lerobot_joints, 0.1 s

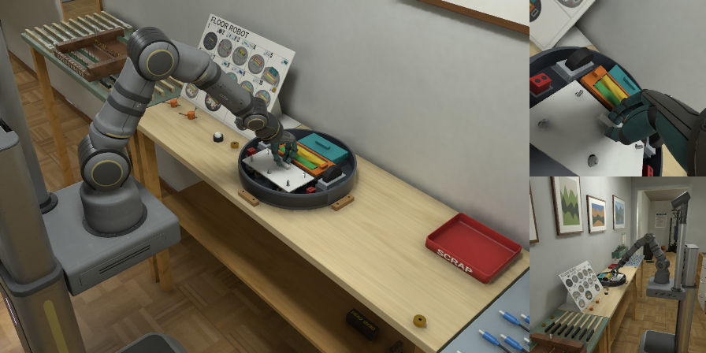R joints 20 23 8 114 27 7 -36, 526 -70 72, 0 0 -100, 100 -4 0, 12, tips 12 27 104, 21 51 106, 6 52 105. Torso joints 558. Base. Camera -317 -985 922, 52 62 -59, 76 -65 1
{"j1.pos": 19.7, "j2.pos": 23.3, "j3.pos": 8.3, "j4.pos": 114.4, "j5.pos": 26.5, "j6.pos": 6.9, "j7.pos": -36.0, "grip.pos": 15, "thumb_x.pos": 12.2, "thumb_y.pos": 26.6, "thumb_z.pos": 104.4, "index_x.pos": 20.9, "index_y.pos": 51.3, "index_z.pos": 105.5, "middle_x.pos": 6.0, "middle_y.pos": 51.9, "middle_z.pos": 105.3, "t1.pos": 557.7, "forward.pos": 0.0, "left.pos": 0.0, "turn_left.pos": 0.0}

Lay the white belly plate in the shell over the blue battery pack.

{"j1.pos": 17.6, "j2.pos": 18.1, "j3.pos": 8.9, "j4.pos": 115.9, "j5.pos": 25.5, "j6.pos": 11.1, "j7.pos": -36.1, "grip.pos": 40, "thumb_x.pos": 12.2, "thumb_y.pos": 14.6, "thumb_z.pos": 104.5, "index_x.pos": 19.9, "index_y.pos": 63.3, "index_z.pos": 105.5, "middle_x.pos": 6.0, "middle_y.pos": 63.9, "middle_z.pos": 105.3, "t1.pos": 557.7, "forward.pos": 0.0, "left.pos": 0.1, "turn_left.pos": 0.0}
